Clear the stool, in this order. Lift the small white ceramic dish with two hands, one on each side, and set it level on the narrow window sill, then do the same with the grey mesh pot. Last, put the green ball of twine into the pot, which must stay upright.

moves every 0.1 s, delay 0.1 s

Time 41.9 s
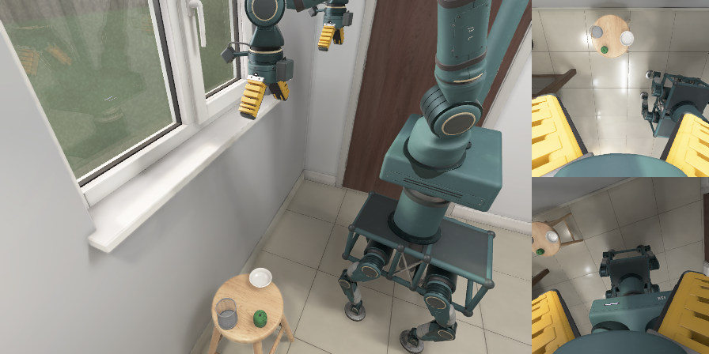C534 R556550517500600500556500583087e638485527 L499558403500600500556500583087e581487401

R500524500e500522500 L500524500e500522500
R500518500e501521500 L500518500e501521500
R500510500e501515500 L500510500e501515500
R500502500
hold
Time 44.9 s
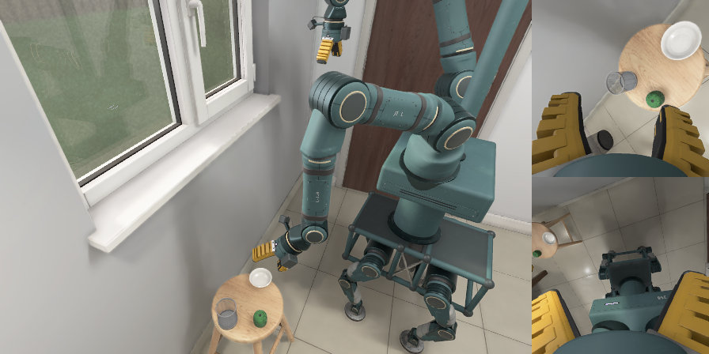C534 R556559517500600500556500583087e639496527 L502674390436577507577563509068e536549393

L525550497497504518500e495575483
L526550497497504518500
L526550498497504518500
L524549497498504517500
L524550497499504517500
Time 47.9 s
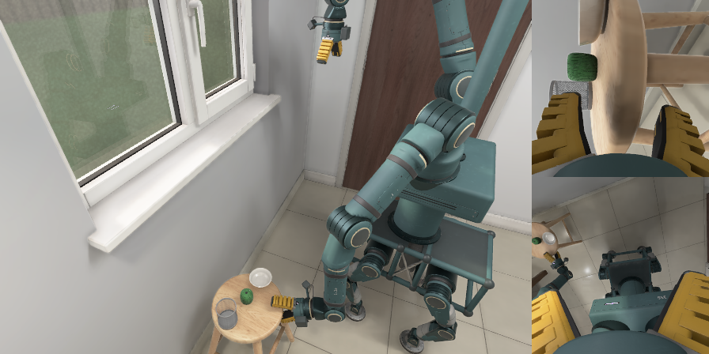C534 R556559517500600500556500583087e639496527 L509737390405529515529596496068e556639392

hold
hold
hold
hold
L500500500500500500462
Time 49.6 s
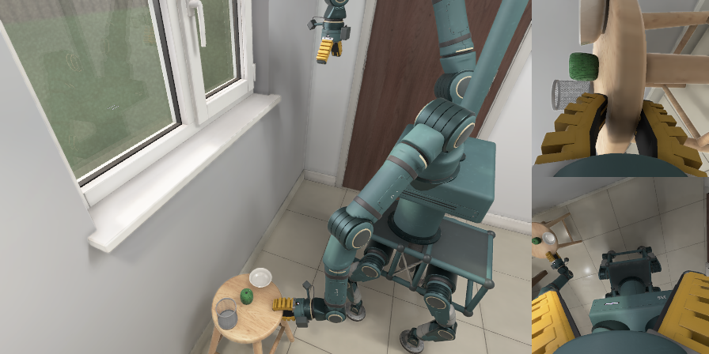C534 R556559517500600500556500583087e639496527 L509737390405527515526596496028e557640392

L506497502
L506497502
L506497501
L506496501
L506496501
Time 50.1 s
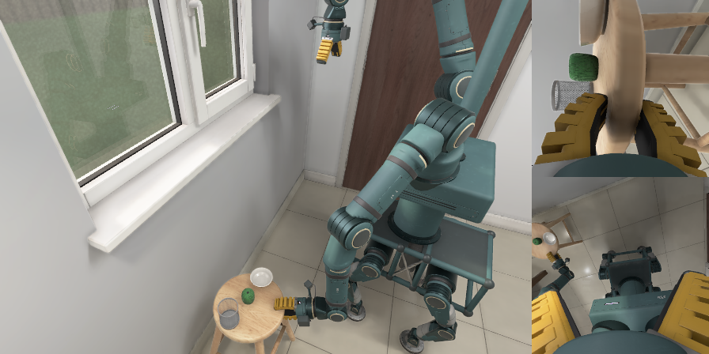C534 R556559517500600500556500583087e639496527 L511737391405527514527596496028e556639392

L506496501
L506496501
L506496501
L506496501
L505496500
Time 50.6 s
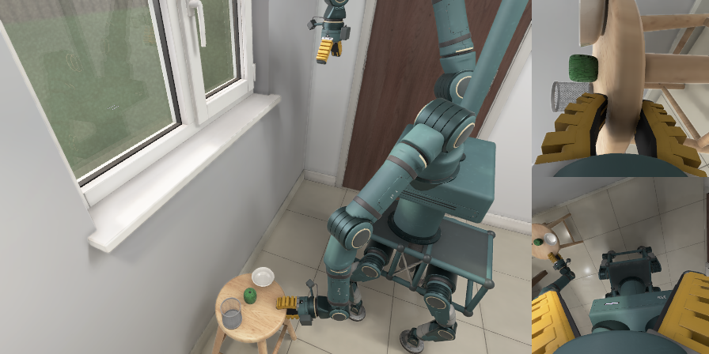C534 R556559517500600500556500583087e639496527 L513737392405527514527596496028e556639392

hold
hold
L505496501e497494495
L509496503
L513496505500502498500
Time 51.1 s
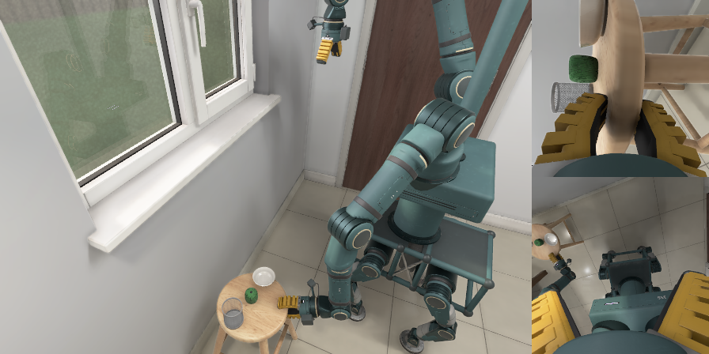C534 R556559517500600500556500583087e639496527 L514737392405527514527596496028e557639392

L516496507500503498500
L519495509
L522495510499503498500
L523495510
L522495510500504499500
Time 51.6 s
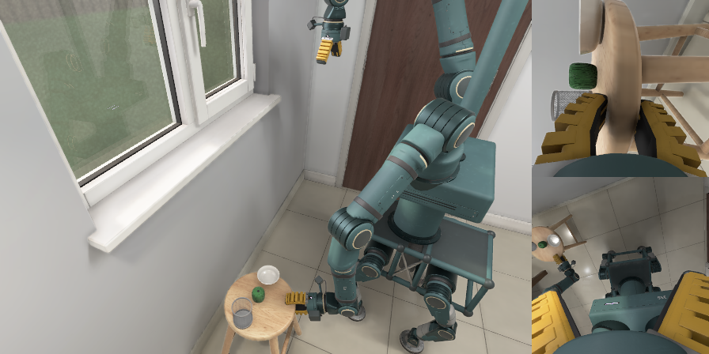C534 R556559517500600500556500583087e639496527 L523737397405528517527596495028e557639392

L520495510
L517495508500503499500
L514495506
L511495504499502498500
hold
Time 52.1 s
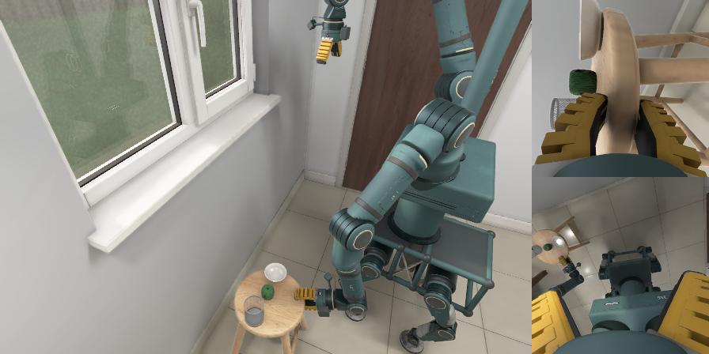C534 R556559517500600500556500583087e639496527 L530737400406528519527596495028e558641392

hold
hold
L504496502500502499500
L508496504499503499500
L512496507499504498500
L516496510499504497500
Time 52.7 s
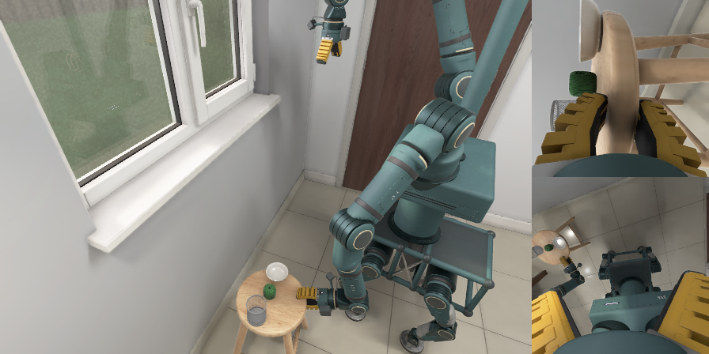C534 R556559517500600500556500583087e639496527 L531737401406527521527596494028e558641392

L520495512499505497500
L523496513499506497500
L524495513499506497500
L524495513499505497500
L524495513499506497500e498498500
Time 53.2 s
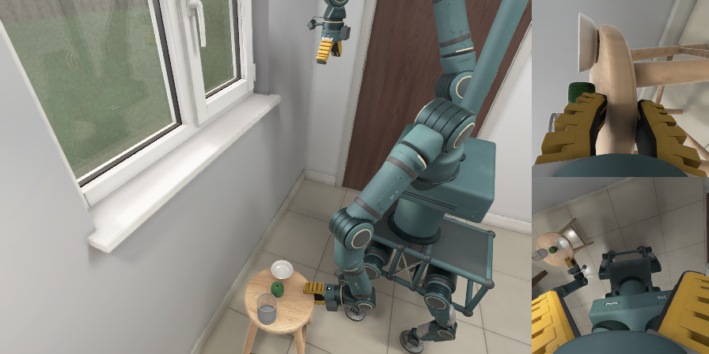C534 R556559517500600500556500583087e639496527 L539737406408529527528596492029e558642394

L522495513499506497500e500497495
L521496512499506497500e502497491
L522496513499506497500e501498494
L523496513499506497500e501498494
L523496513498506496500e502498492
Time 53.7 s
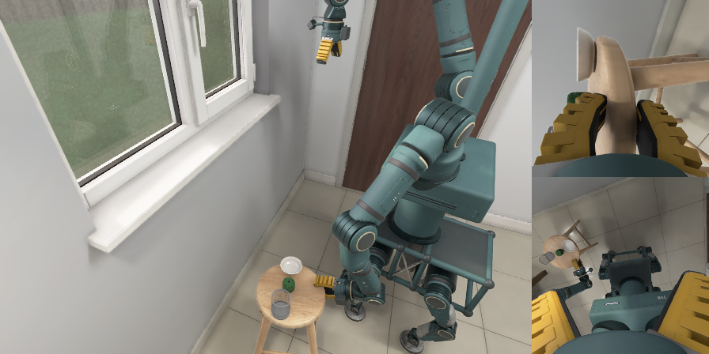C534 R556559517500600500556500583087e639496527 L550737413411531534529595489029e561643393

L523496512498506496500e502498493
L522496513498506497500e502498493
L520496512499505497500e503498492
L518496511499505497500e501498494
L515496508498504497500
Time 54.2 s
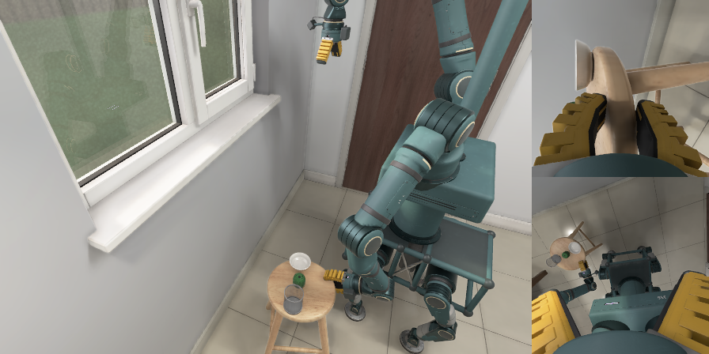C534 R556559517500600500556500583087e639496527 L560737419415533541530594486030e564645389

L512496506
L507496503498502498500
hold
hold
L502498500498502498516
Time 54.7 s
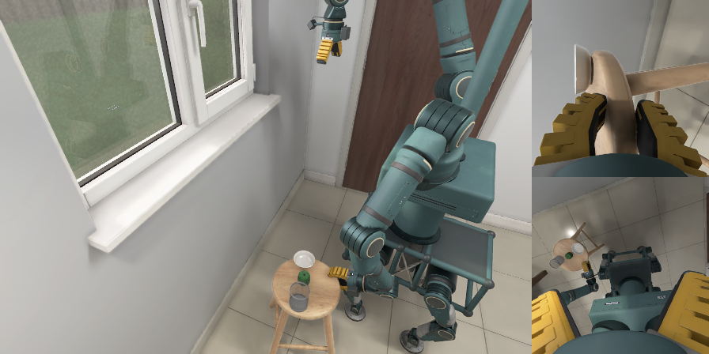C534 R556559517500600500556500583087e639496527 L564737422416534543531594485030e565646389

L502499500498502498540
L502499500498501498540
L500500500498500498531
hold
R500501500 L500501499
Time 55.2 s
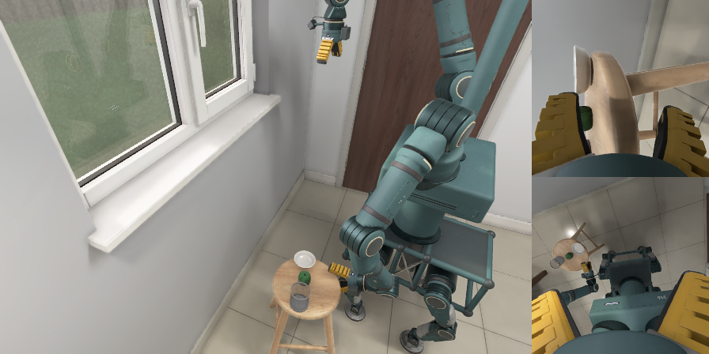C534 R556559517500600500556500583087e639496527 L564736422417536543532593483071e565645389

R500505500499500501500 L504500494
R499511500497500502491 L507499488e507498488
R498520500495500503500 L512497479e513496479
R496529499493500504482 L516496472500500499496e517494471
R495539498491499505500 L513492473499496494500e508487472
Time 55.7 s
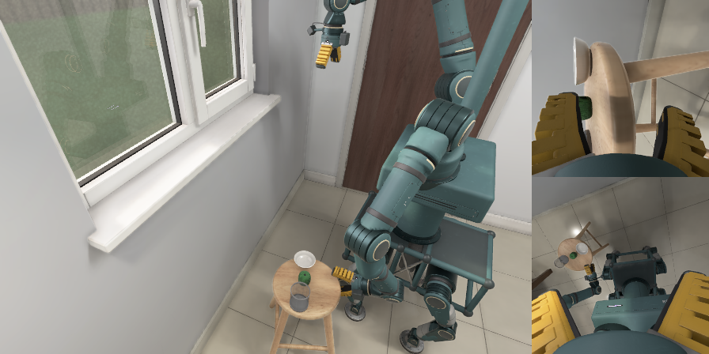C534 R555565517497600495556506583087e639496528 L567736416417536543532593483071e567644385

R495545497490499506474 L507488480498492490493e496480477
R495546497490500507500 L499485490498490487500
R496547496490500507491 L496486495498489486500
R496547494491500507500 L493486498498489485500
R496549493491500507491 L492485499499488485500
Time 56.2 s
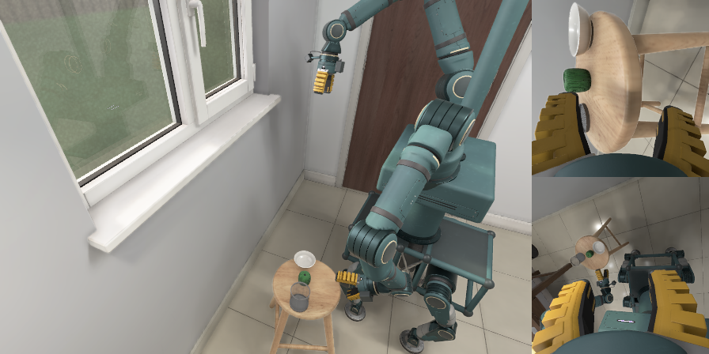C534 R553588515487597478553525581054e634500534 L569730408421554529552584486071e565635375

R495550491491501507500 L491485500499488484500
R496549490492501506491 L491486502500489485487
R497551488493500506500 L490486503501489485500
R497551486494500506492 L489487504502489485495
R497553484494501507500 L487488505502489485500
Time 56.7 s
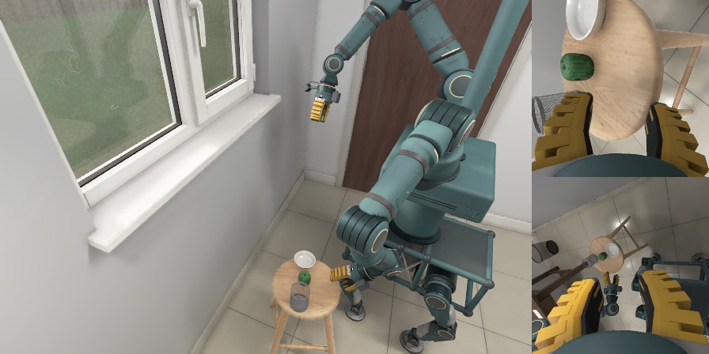C534 R551614510476591465550542576035e623510542 L565722409434574514575567499051e556621372

R497552482495501506493 L486489506503489485494
R498551480497501506500 L486489506504489485500
R499551477498501505495 L485489507504489486495e486471502
R500551475499502505500 L484490508505489486500e488472502
R500550473500502505496 L483491508505490487495
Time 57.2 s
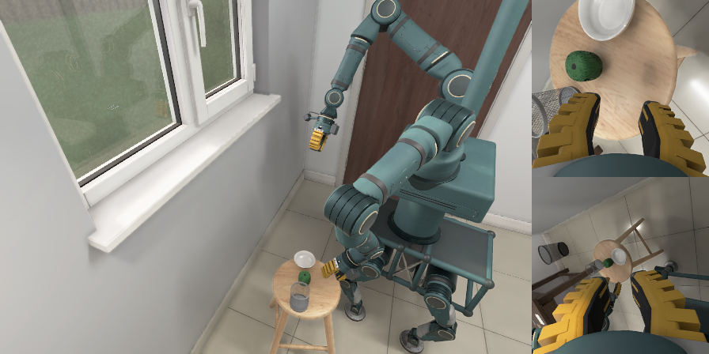C534 R549641500467585460547552571024e607528548 L557716412453588508587545519042e547606373

R500547470502502504500 L484491509506490487500
R501546468504502503500 L483491510507490488494
R502544466505503503500 L482492509507490488500
R503543465506504502500 L481492510507490488495
R502541464507504502500 L482492511508490488500
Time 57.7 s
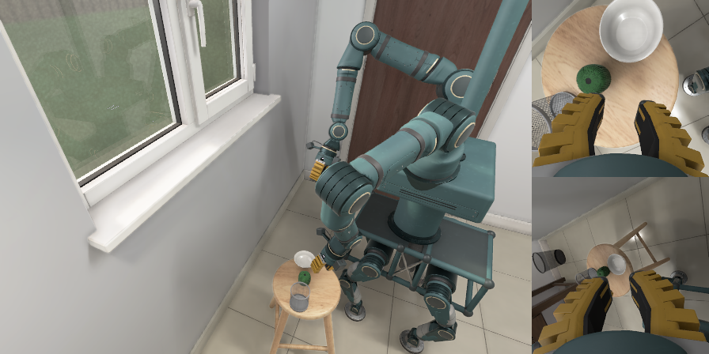C534 R550665484460585466547551572022e589547536 L549712417472595512590522539032e541593376

R502542462507504502500 L482493511509490488495
R501541463507504502500 L482495510510491489500
R501541464507504501500 L483496510510492489495
R501541462507503501500 L483497509510492489500
R500542462506503501500e497535437 L485498509511492489496
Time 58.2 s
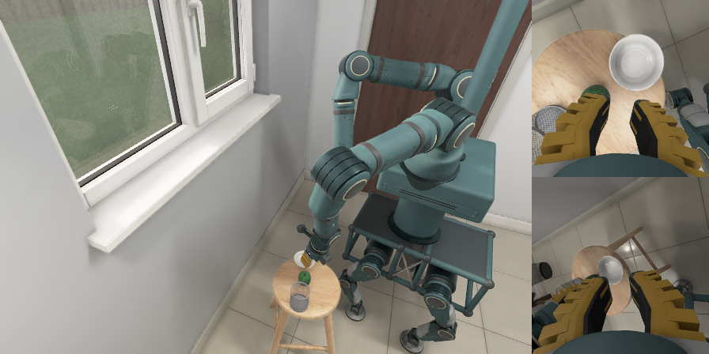C534 R551687465456587479551543575022e577563506 L539709422489596524584496555025e539585378

R498542462506503501500 L486501509511492489500
R495540463505503501500 L487503508512493489500
R492535467504502501500 L490505506511495490500
R490530471502502500500 L492506505510496492500
R490521479501501500500 L495506503507498494500
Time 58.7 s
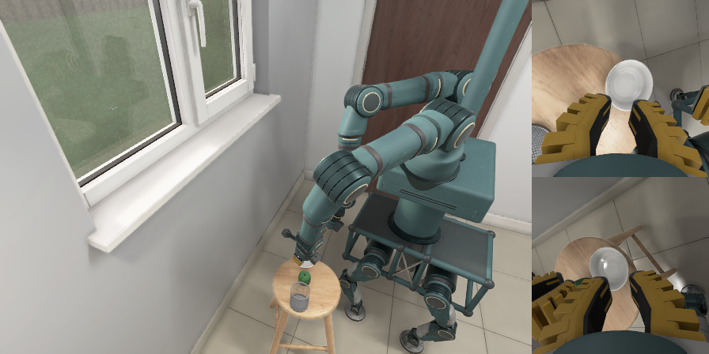C534 R548707447454588489553537576022e578582477 L533710426503591542573470561022e539586377

R492513487 L498505502504499496500
R495506494 L499503501502500498500
hold
hold
L501500500
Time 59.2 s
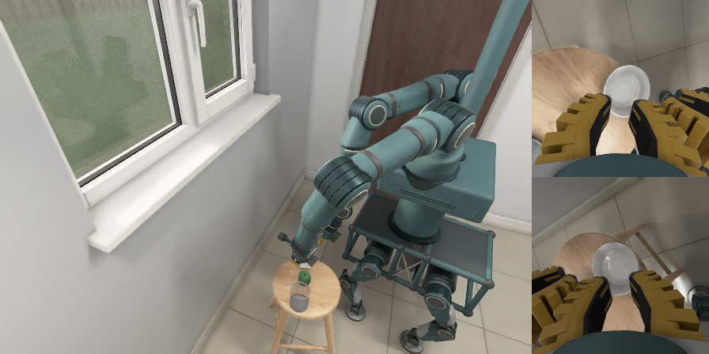C534 R545712442454588490554537576022e581589469 L532712427507588547571463560022e540590377

hold
hold
R499504501 L499504501
R498510502 L498510503
R496518504 L496518505
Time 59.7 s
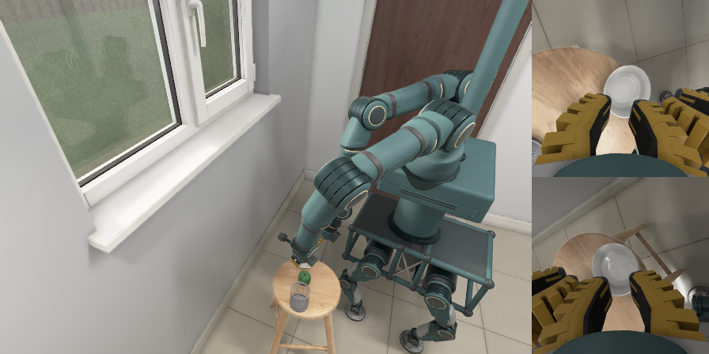C534 R545713442454588490554537576022e581589469 L532713427506588547571463560022e540590377

R496523506 L495524506
R496524506 L495525506
R496523504 L496523505
R497518503 L497519503500499500500
R498511502 L498514501
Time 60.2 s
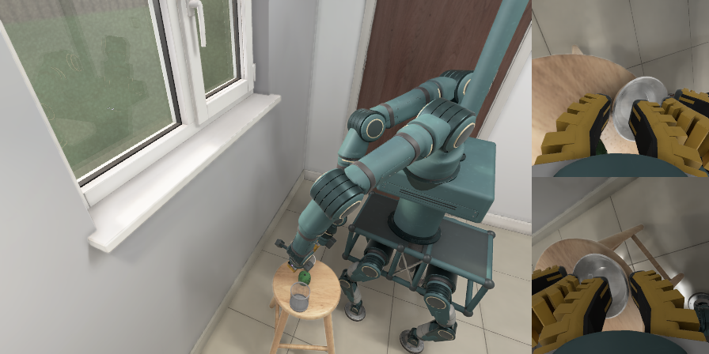C534 R543724444454588490554537576022e583600471 L530724430507588547571463560022e540601381

R500505501 L499507501
R500502500
hold
R500500500500500500487 L500500500500500500486
hold
hold
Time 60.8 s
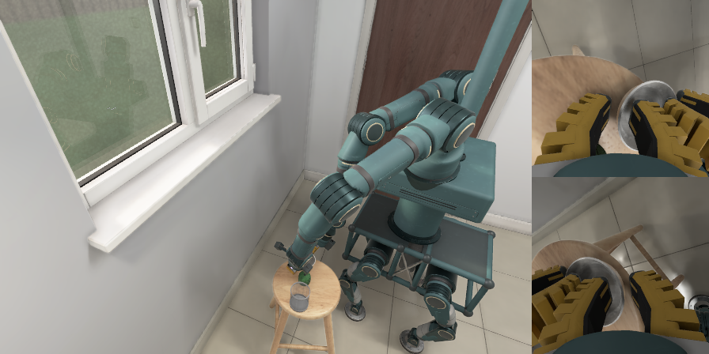C534 R543726445454588490554537576022e583604471 L529727430506588547571463560022e540605382

hold
hold
hold
R500500500500500500490 L500500500500500500491
hold
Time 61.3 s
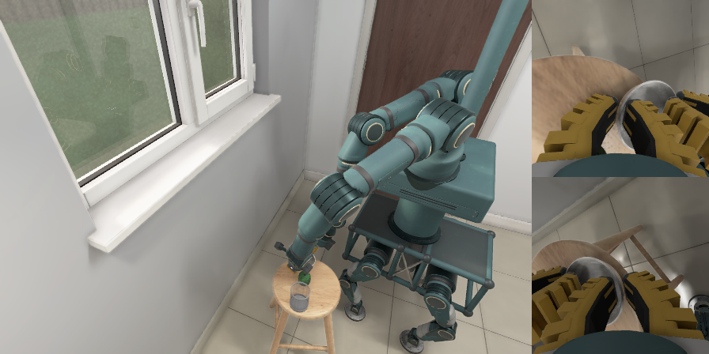C534 R543726445454588490554537576006e583604471 L529727431506588547571463560005e540605382

hold
hold
R500499500 L499500500
R500494500 L499495500
R500488500 L500488500
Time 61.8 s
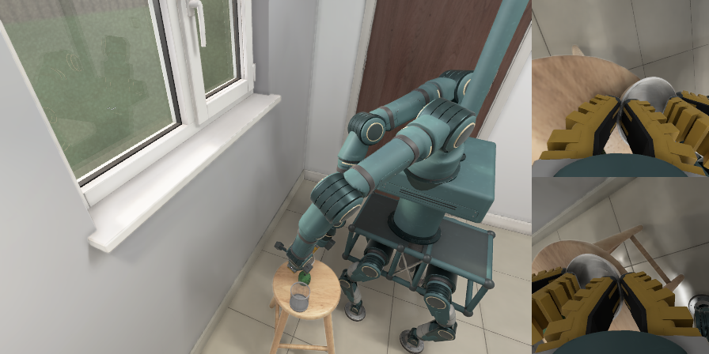C534 R543726445454588490554537575001e583603471 L529727431506588547570462560001e540604382

R500479499 L500479499
R500473500 L500473499
R500475500 L499475500
R500482500 L500482500
R500492500 L500491500
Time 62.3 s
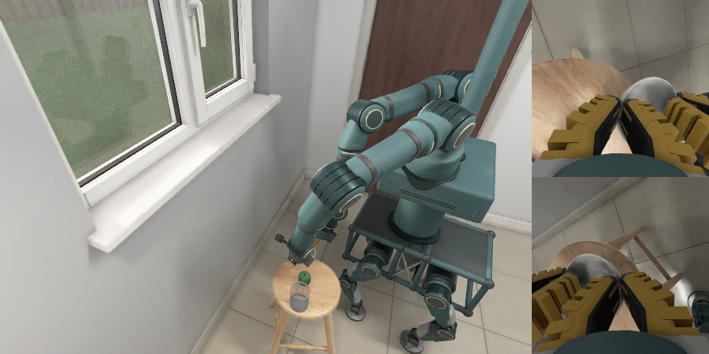C534 R543715445454588490554537575001e581593472 L529716430506588547570463561001e539595380

R500497500
hold
hold
R498495502 L498495502
R495488506 L495488505
R491477510500499500500 L491478510
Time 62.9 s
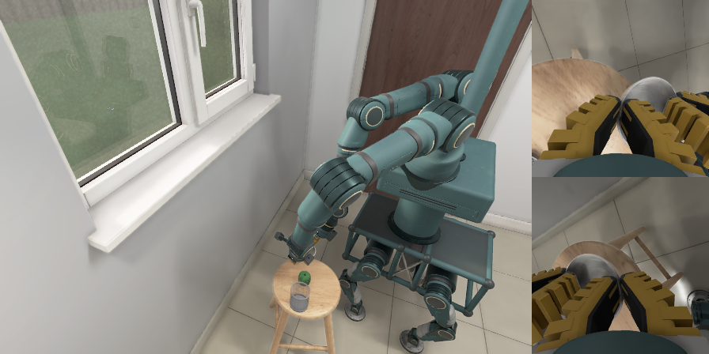C534 R542713445454588490554537575001e580590472 L529714431506588547570463560001e538592380

R487469514 L487469514500500500500
R484460518500498500500 L484461517500499500500
R482455521 L483455520
R482452522500498500500 L482452521500499500500e491452524
R482451522 L482451521500499500500e494452524
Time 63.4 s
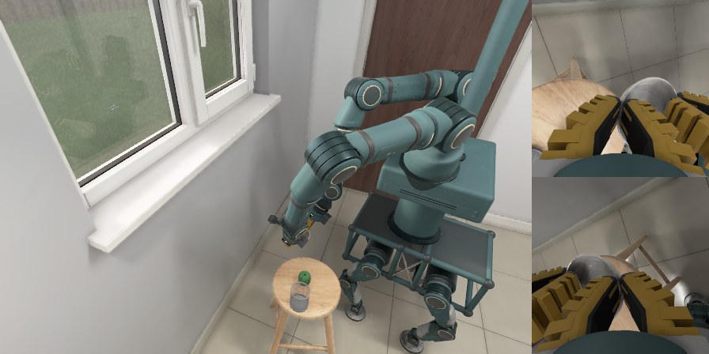C534 R536696452454588489553537576001e578574479 L523697438505588547569463562001e534576385

R483452522500498500500 L483452521
R483452522 L483452520500499500500
R483452522500498500500 L483451521500499500500
R483450522 L483450521500499500500
R484450522500498500500 L484450521500499500500
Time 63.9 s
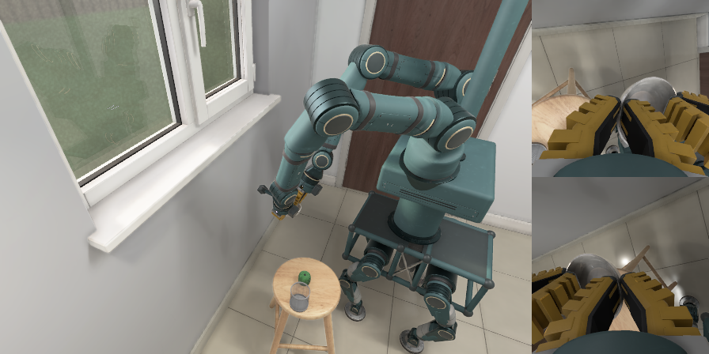C534 R527671464454588488551537578001e580552488 L514672449504588547568463563001e534553397

R485450521500498500500 L485451520
R486450521500498500500 L486450520500499499500
R486449521500498500500 L486450520500499499500
R487449522 L487450520500498500500
R488449521501498500500 L488450520
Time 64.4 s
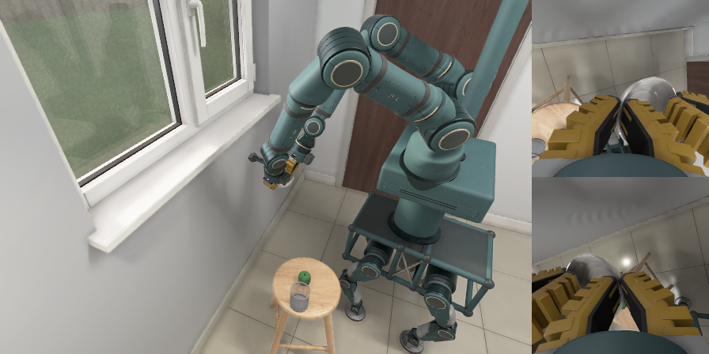C534 R519646475455588486549538579001e588533494 L507646460503588548566462565001e540531409

R489449521 L489449520500499500500
R490448521500498501500 L490448520500499500500
R493449521500498500500 L493449520500499500500
R494448521500498500500 L494448520500498500500
R494449521500498500500 L494449520
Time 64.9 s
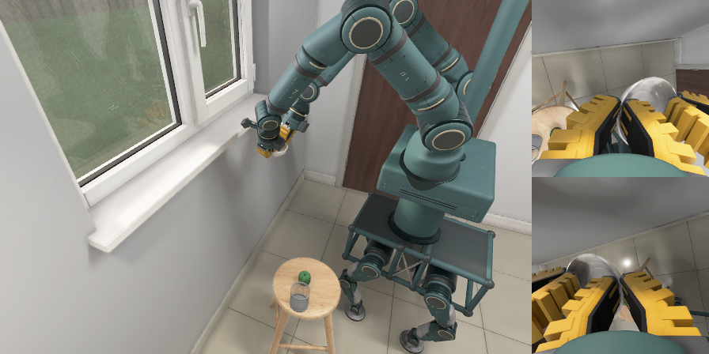C534 R514619486455588485546537580001e598519497 L502620470501588548564463567001e551516416

R493449524500497500500 L493449523500498500500
R491452528 L490453526e514487515
R487455530500498500500 L487456529500499500500
R483460535 L483461534500499500500
R479466539500498500500 L479467538
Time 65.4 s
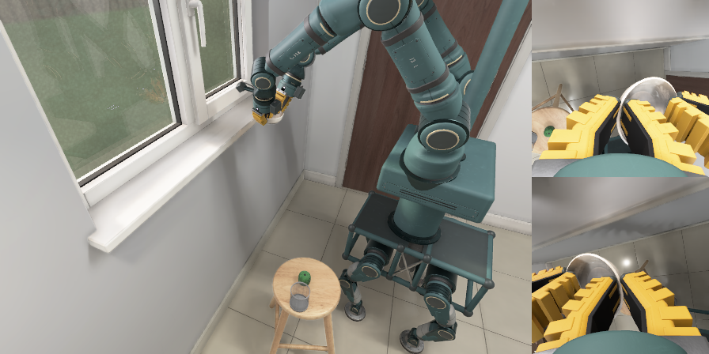C534 R509594498455588484544537582001e605511503 L498595482500588548562463569001e560507423

R474478544 L474478542500499500500
R471490545 L470490544
R469502545500499501500 L468503544
R469511544 L468512543500500500500
R475522536 L474523535
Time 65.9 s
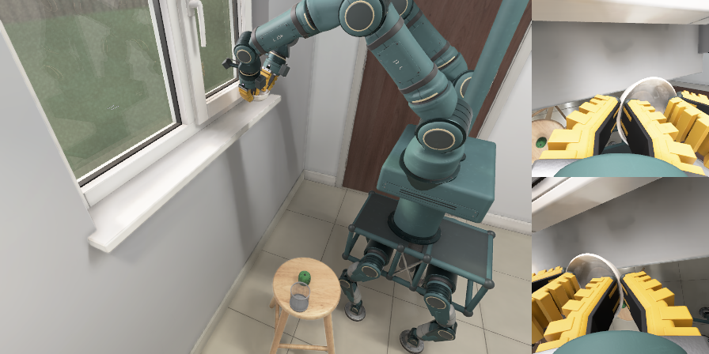C534 R496584519456588483543537583001e598519514 L485585504500588548561462570001e553514437

R482528525 L481529524
R491526512 L489527512
R496520505 L495520504
R499511501 L498512500
hold
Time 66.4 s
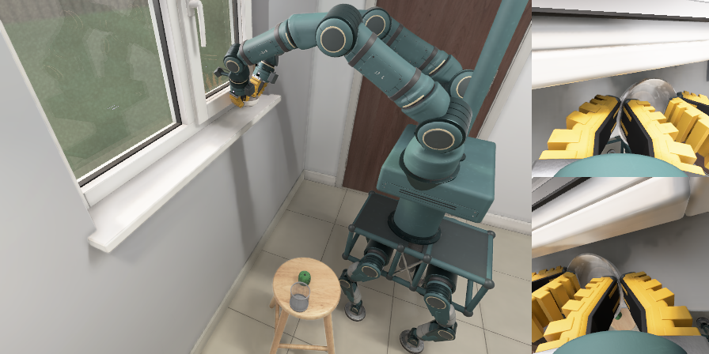C534 R488595531455588483542537583001e590533520 L477596515500588548561462570001e545526447

hold
hold
R501501499
R501503499 L499504498
R500505499 L499506498
R500506499 L499507498
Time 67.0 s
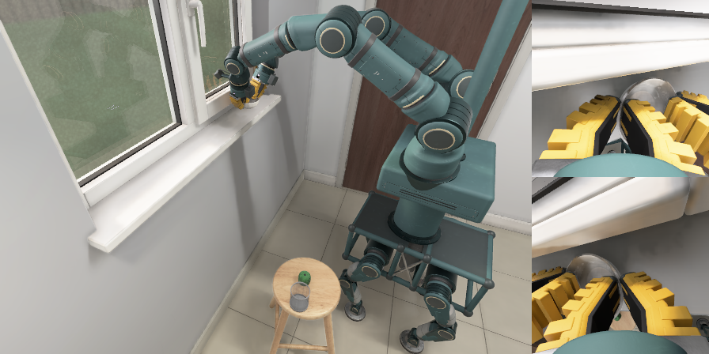C534 R488596531455588483542537583001e590533520 L477597515499588548561462570001e544527448

R500506499 L499507498
R501506499 L499507498
R500506499 L499507498
R500506499 L499507498
R500506499 L499507499
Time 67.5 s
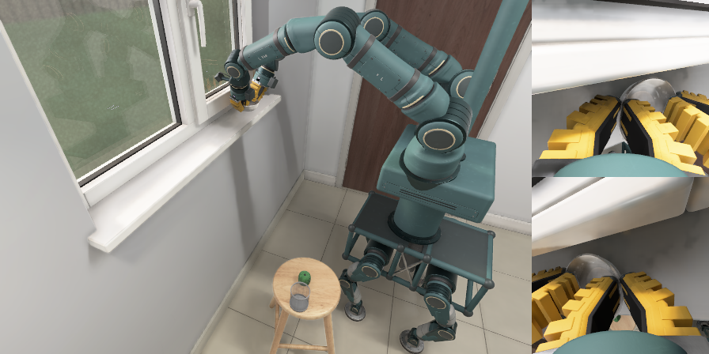C534 R488599531455588483542537583001e590534521 L477600515499588548561462570001e544528448

R501505499 L499507499
R501506499 L499507498
R500506499 L499507498
R500506499 L499507498
R500499500 L499500499
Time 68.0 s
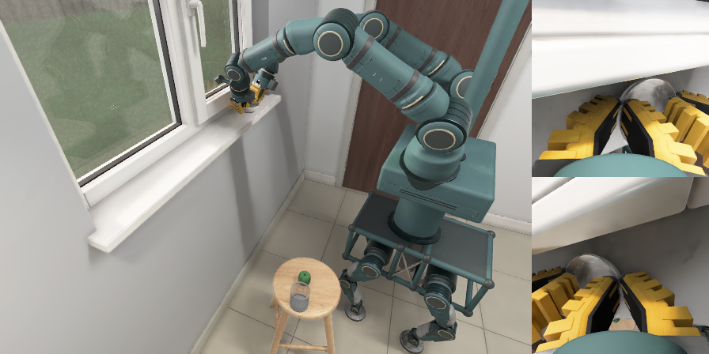C534 R488601531455588483542537583001e589535521 L477601515499588548561462569001e543528448

hold
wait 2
R500501499
hold
R500501498500500500510 L499502498500500500510
hold
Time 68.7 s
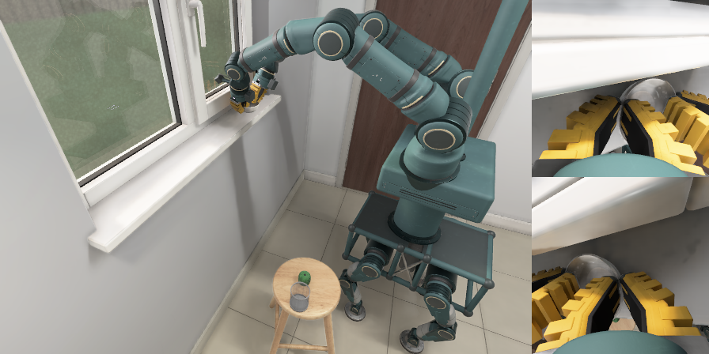C534 R488601531455588483542537583001e589535521 L477601515499588548561462570001e543528448

R500501499500499500514 L499502498499500500514
hold
L500501500500500500500
hold
R501498499 L500498499
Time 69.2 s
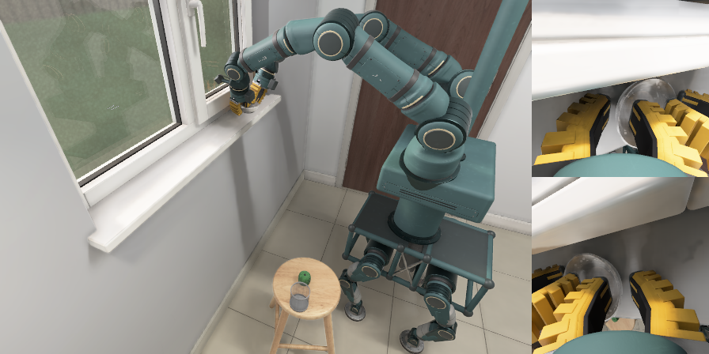C534 R488601531456588483542537583021e589535521 L477601515499588547561463570022e543528448

R502492500 L500491498
R505483500 L502484494
R510476498 L504476489
R518475490500500500497 L512475481500500500497
R528479477 L523479471
